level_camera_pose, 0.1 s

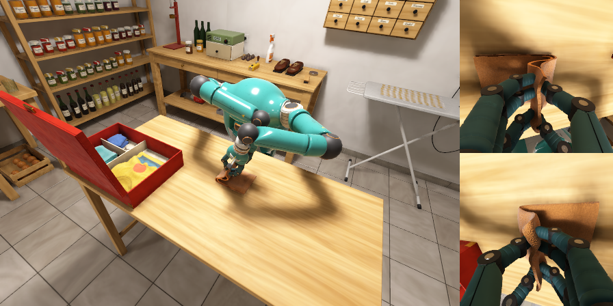R 68 631 726, -29 95 8, 81 29 -51, 0, tips 0 -11 145, 12 6 146, -12 6 147. L 33 632 664, -21 95 22, -84 -29 45, 2, tips 0 11 146, 12 -8 147, -12 -6 146. Base. Camera 714, 3 63 78, 100 -5 0
R517658431471595508581529449000t500500500i500500500m500500500 L508658416479595522416471545002t500500500i500500500m500500500 B500500500

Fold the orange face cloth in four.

R520660430467594510579533449000t500527484i500479489m500478488 L511660414475594524417466544000t500472483i500522489m500521488
